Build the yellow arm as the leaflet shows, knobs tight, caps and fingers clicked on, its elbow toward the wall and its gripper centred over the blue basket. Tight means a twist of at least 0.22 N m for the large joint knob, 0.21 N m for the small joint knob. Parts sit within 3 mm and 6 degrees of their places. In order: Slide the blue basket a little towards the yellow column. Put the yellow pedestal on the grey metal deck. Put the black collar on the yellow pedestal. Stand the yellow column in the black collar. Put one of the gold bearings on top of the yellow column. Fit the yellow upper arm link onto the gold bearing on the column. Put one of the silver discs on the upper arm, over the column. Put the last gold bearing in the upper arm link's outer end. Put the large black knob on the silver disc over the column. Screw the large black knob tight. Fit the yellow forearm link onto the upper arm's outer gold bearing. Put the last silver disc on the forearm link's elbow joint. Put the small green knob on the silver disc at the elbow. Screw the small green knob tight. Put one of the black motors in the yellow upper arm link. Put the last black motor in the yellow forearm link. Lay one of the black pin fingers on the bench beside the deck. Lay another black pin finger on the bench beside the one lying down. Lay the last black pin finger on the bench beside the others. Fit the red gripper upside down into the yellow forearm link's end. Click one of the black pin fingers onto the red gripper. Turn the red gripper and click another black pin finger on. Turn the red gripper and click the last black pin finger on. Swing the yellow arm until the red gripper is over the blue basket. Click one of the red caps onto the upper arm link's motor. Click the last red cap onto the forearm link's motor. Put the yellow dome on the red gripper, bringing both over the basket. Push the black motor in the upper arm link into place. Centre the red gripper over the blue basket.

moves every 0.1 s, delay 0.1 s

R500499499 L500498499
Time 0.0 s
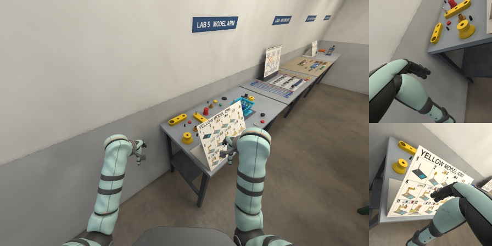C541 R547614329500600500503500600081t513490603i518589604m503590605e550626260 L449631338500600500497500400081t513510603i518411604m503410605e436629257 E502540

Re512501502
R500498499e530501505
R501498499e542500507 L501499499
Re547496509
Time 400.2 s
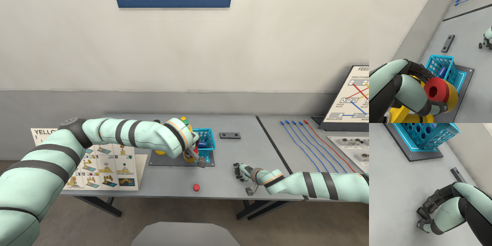C544 R571657314500600500478500597020t512522605i520555606m506554605e628567264 L508601315499600500455500410045t513489604i520432605m505431605e425569308 E502540

Rt501506500i500494500m500495500
Rt501507500i500494500m500495500 Li499511499
Rt501508499i500494500m500495500
Rt501510499i500494500m500495500 Lt502474494i499512498
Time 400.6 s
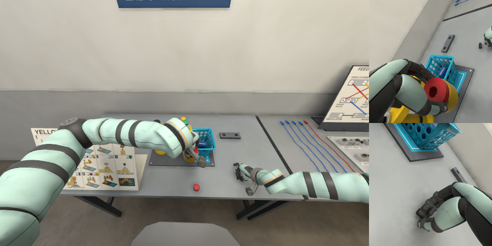C544 R571657314500600499478501597012t511523606i520548606m506548605e628567265 L508601315499600500455500410045t513489605i520432605m505431605e425569308 E502540

Rt501510499i500495500m500495500 Lt502473493i499513498m500514497
Rt501508498i499497499m499498499
Rt502513496i498495497m499497497 Lt502472493m500515497
Rt503518494i498494497m499495497
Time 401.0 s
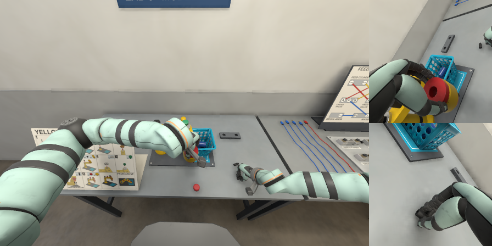C544 R571657314500600499478501597008t511524606i520544606m505546606e628567265 L508601315499600500455500410045t513489604i520432605m505431605e425569308 E502540

R500500500t503520494i498495497m500495497 Lm500514497
R500494500i499495497
R500486500i499495497 Lt502473494
R500481499i499495497
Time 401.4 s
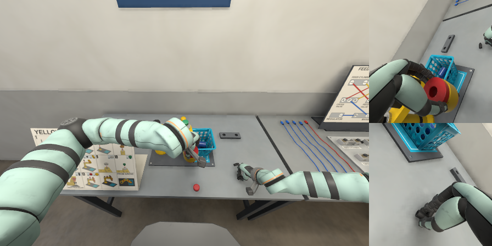C544 R571656313500600499478501597007t510525605i520543606m506546605e628567264 L508601315499600500455500410045t513489604i520432605m505431605e425569308 E502540

R499483499
R498490499 Lt501474494i498512498m500513497
R499495499
Lm500513498
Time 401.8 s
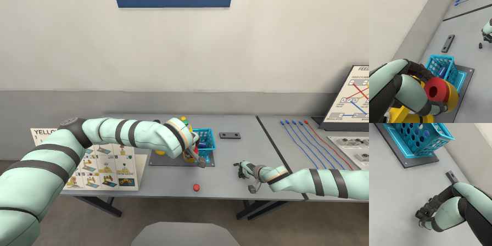C544 R570650313500600500478500597007t510525605i520543606m506546605e629563263 L508601315499600500455500410045t513489604i520432605m505431605e425569308 E502540

Li499512499
R499497499
R499485499499500502500 L498499499500505500500
R500472500498501505500t505518494i498495497m499494497 L498499499500510500500
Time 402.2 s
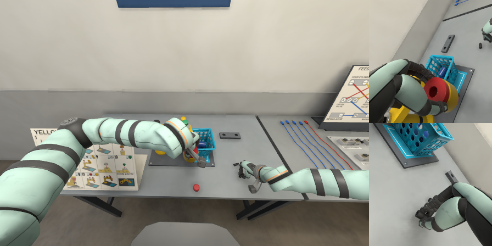C544 R571650313500600500478500597007t510525605i520543606m506546605e629562263 L508601315499600500455500410045t513489604i520432605m505431605e425569308 E502540

R500465500496502510500 L499500499500514499500
R500463500495502514500 L499499499500517499500
R499465501495503516500 L499499499500518500500
R497467502495503517500 L499500499500518500500
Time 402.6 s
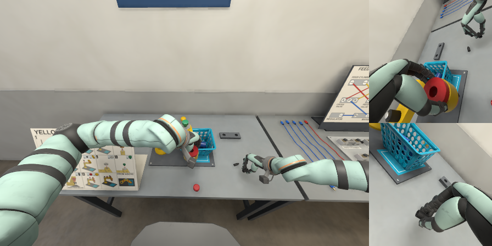C544 R570634314483598494480503598007t510525605i520543606m505546605e632551258 L508601315500600500436500423045t513489604i520432606m505431605e421572306 E502540

R495470503494503517500 L499499499500518500500
R494473504495503517500e498480497 L499499499500518500500
R491476505495503517500 L499499500500518499500
R488478506495503517500 L498499500500518499500e495509495
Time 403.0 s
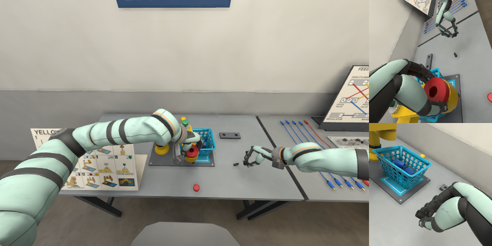C544 R568623315461591489484505599006t510525605i520543606m505546605e632541253 L508601315499600500419500441045t513489604i520432606m505430605e417575304 E502540

R486481508496504517500 L498499499500518500500
R484485509496504517500t506518494i499495497 L499500499500518500500
R482489510496504517500 L500499499500518500500
R480493510496504517500 L500499499500517500500
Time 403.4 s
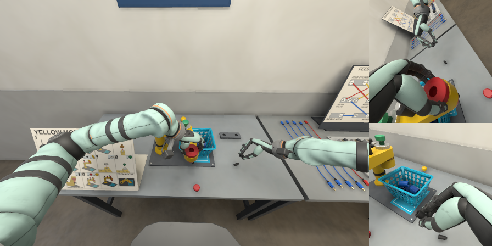C544 R562615319438577486487508599007t510525605i520543606m505546605e631539255 L508601315500600500406500466045t513489604i520432606m505430605e416577302 E502540

R478496510496504518500 L499499499500517500500
R477498508496504518500 L499499499500518500500
R476499505497505517500 L499499499500518500500
R475500503497505517500 L499499499500518500500e506505500
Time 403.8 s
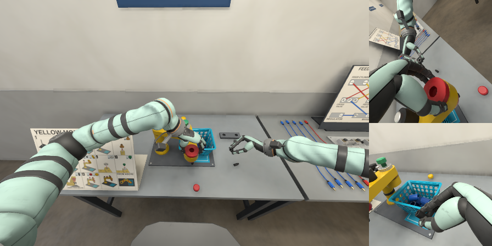C544 R552613324419557485491512599007t511525605i520543606m505546605e632553256 L508601315499600500400500493045t513489604i520432606m505430605e416578302 E502540

R474500498497505517500 L499499499500518500500
R474500493498506517500 L499499499500518499500
R474501490498506517500 L499499499500518499500
R473503488497505517500 L499499499500518500500
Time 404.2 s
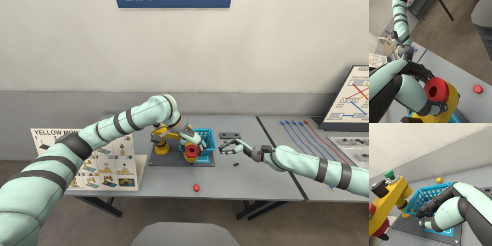C544 R540613323405531491496515599007t511525605i520543606m505546605e631570255 L508601315500600500403500524045t513489604i520432606m505430605e419579303 E502540

R472506486497505517500 L499500499500518500500
R472511486498506517500 L499499499500517500500
R474519487499506516500 L499499498500517500500
R477525489499505514500 L499500498500518500500
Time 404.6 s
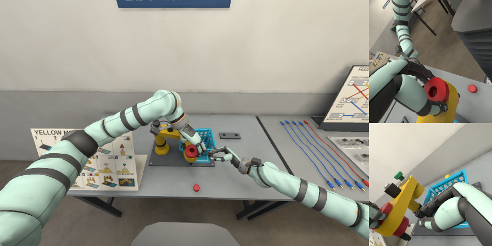C544 R528616318400506498499518598007t511525605i520543606m505546605e624593248 L508601315500600501413500550045t513489604i520432606m505430605e423578304 E502540

R475521493499503508500i498494497 L499499499500518500500
R472513497 L500499499500518500500
R473506499500500500500 L500500499500518500500
R477500499 L500499499500517500500
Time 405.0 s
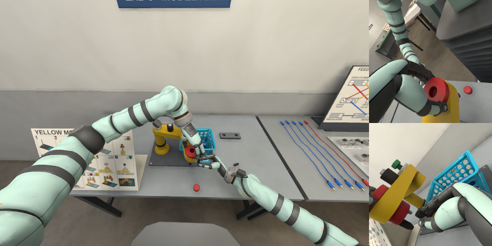C544 R517624316400495502501519598007t511525605i520543606m505546605e611612240 L508601315500600501430500572045t513489604i520432606m505431605e428575307 E502540

R486498499 L500499499500514500500
L500499499500510500500
L500499498500505500500
hold
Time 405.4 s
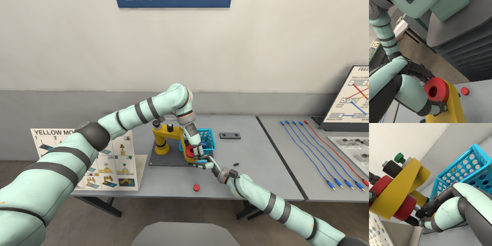C544 R512624316400495502501519598007t511525605i520543606m505546605e608613244 L508601315500600501445499583045t513489604i520432606m505431605e433573308 E502540

hold
R501498499501500499500
R503497500502500499500
R504496500503499499500
R503495500
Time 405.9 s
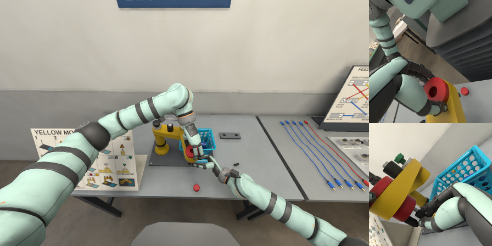C544 R512624316400496502501518598007t511525605i520543606m505546605e609613243 L508601315500600501445499584045t513489604i520432606m505431605e433573308 E502540

R501494500501500499500
R500494499 Lt502475495i498512498m500513497
R499495499
hold
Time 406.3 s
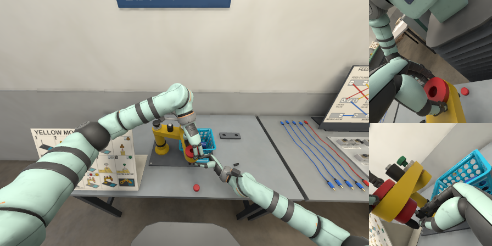C544 R513623316400498501501516599007t510525605i520543606m505546605e610611244 L508601315500600501445499584045t513489604i520432606m505431605e433573308 E502540

L499500499
Lt502473494m500513497
Rt506521493i498493496m499493497
R499499499499500500500t507524491i498491495m499492496
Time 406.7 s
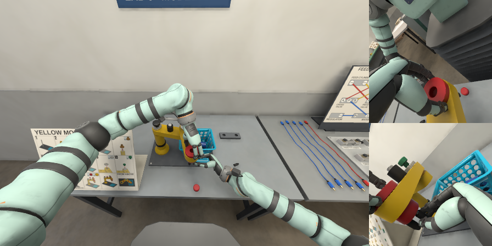C544 R513622317400497501501516599007t511525605i520543606m505546605e610611245 L508601315500600501445499584045t513489604i520432605m505431605e433573308 E502540

Rt507525491
R499498499498500500500i497490495
R499498499498500500500t506524491
R500498499498500500500
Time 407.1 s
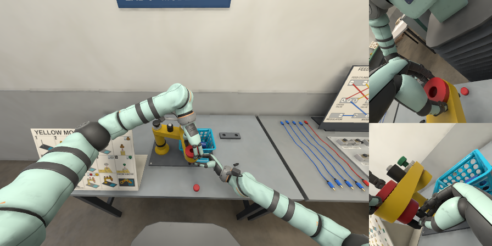C544 R513622316400497501501517598006t511526605i521544605m505546605e611610245 L508601315500600501445499584045t513489604i520432605m505431605e433573308 E502540

R500498499498500500500
R499496499
R499495499499500500500
R499493499
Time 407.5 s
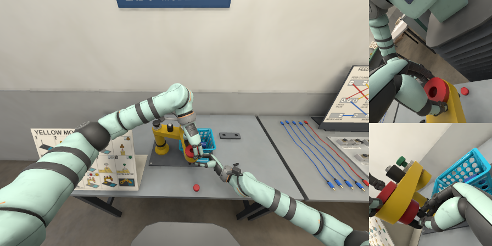C544 R513622316400497501501520598006t511526605i520544606m505546605e612609247 L508601315500600501445499583045t513489604i520432605m505431605e433573308 E502540

R499492500
R499491499
R498491499 Lt500472494i499513498m500513497
R498495499i497489495m500489495
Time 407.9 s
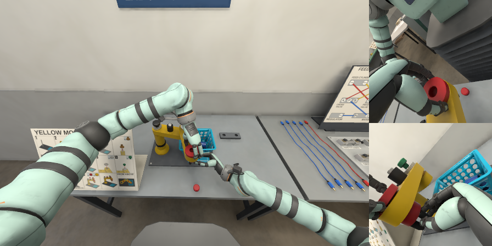C544 R514620316400497501501521598006t509527605i520544606m505547605e614606248 L508601315500600501445499583045t514489604i520432605m505431605e433572308 E502540

R498500499
R498503499t510522492
R498503499
R499501499
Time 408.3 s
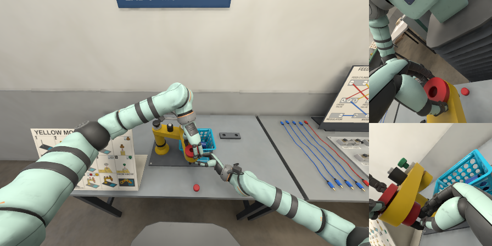C544 R513620316400497501501521598006t509527605i519544605m506547605e613607248 L508601315500600501445499583045t514490604i520433605m505431605e433573308 E502540

hold
hold
R499500499501500500500
R499501499
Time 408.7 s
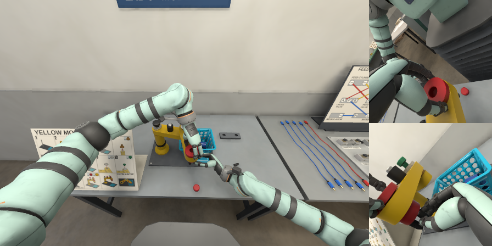C544 R513621316400497501500520598006t511527605i519544606m506546605e613608247 L508601315500600501445499583045t513490604i520433605m505431605e433573308 E502540

R499498499
R499494500
R499492500
R499491499
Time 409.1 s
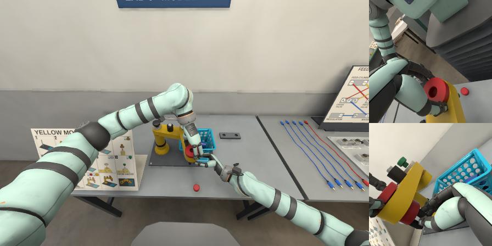C544 R513621316400497501500520598006t512526605i519545606m506546605e613608247 L508601315500600501445499583045t513490604i520433605m505431605e433573308 E502540

R498490499501500500500
R498490499
R498494499
R497499499
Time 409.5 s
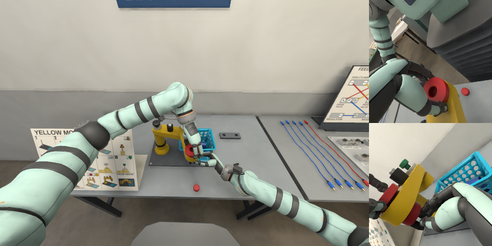C544 R514619316400498501501519598006t510527605i519544605m506547605e614606248 L508600315500600501445500583045t513490604i520433605m505431605e433572308 E502540

R497502499
R498503499
R499502499
hold
